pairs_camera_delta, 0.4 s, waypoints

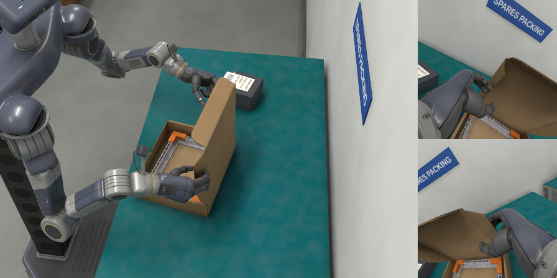R -31 95 1386, 49 -26 83, 84 41 -37, 34, tips 15 22 124, 24 71 125, 6 70 125, -10 41 68, -22 39 59. L 8 -120 1587, 28 92 -28, -95 23 -21, 33, tips 15 -23 125, 24 -70 125, 6 -71 125, -10 -40 66, -22 -39 60. Base. Camera 1295, 0 -68 -73

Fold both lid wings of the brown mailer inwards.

R: position x=-6 y=+19 z=-18 rotation rx=+0.2 ry=-11.3 rz=-12.7 grip=+22 thumb thumb_x=+0 thumb_y=-11 thumb_z=+0 index index_x=+0 index_y=+11 index_z=+0 middle middle_x=+0 middle_y=+12 middle_z=+1 ring ring_x=+0 ring_y=-1 ring_z=-1 little little_x=+1 little_y=+0 little_z=+0 | L: position x=+0 y=-19 z=+18 rotation rx=+0.2 ry=+11.1 rz=+12.6 grip=+25 thumb thumb_x=+0 thumb_y=+11 thumb_z=+0 index index_x=+0 index_y=-16 index_z=+0 middle middle_x=+0 middle_y=-11 middle_z=+0 ring ring_x=+0 ring_y=+0 ring_z=+0 little little_x=+0 little_y=+0 little_z=+0 | base forward=+0 left=+0 turn_left=+0.0
